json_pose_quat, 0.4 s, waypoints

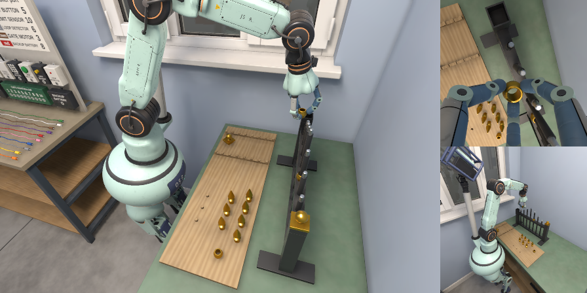R 510 117 358, 19 16 -97, 65 -76 1, 24, tips 0 -20 146, 17 10 146, -18 10 146. Base. Camera 488 -555 787, -27 70 -67, 95 32 -5
{"arm": {"position": [0.510, 0.117, 0.358], "rotation": [0.040, -0.929, -0.347, -0.119], "gripper": 0.024, "thumb": [0.000, -0.020, 0.146], "index": [0.017, 0.010, 0.146], "middle": [-0.018, 0.010, 0.146]}, "base": [0.000, 0.000, 0.000]}

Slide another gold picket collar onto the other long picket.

{"arm": {"position": [0.538, 0.072, 0.378], "rotation": [0.022, -0.970, -0.188, -0.156], "gripper": 0.009, "thumb": [0.000, -0.010, 0.142], "index": [0.004, 0.003, 0.140], "middle": [-0.005, 0.003, 0.140]}}
